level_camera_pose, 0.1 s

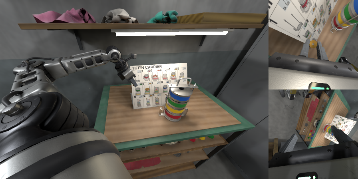R 309 85 -162, -26 85 46, -66 -50 55, 110. L 0 284 462, 45 87 22, 43 0 -90, 24. Base. Head 49 35. Camera 1352, 0 58 81, 100 0 0
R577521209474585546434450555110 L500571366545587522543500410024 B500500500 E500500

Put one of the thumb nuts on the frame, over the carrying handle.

L512565362546586519538500408000
